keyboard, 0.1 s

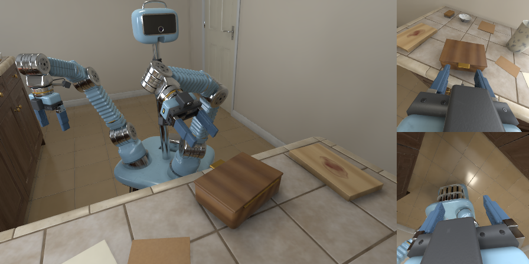R -544 395 784, 0 100 0, -94 0 34, 94. L 7 293 511, 58 48 -66, -76 2 -65, 60. Camera 1320, -1 48 87, 100 1 0

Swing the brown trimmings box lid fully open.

L> a1 f2
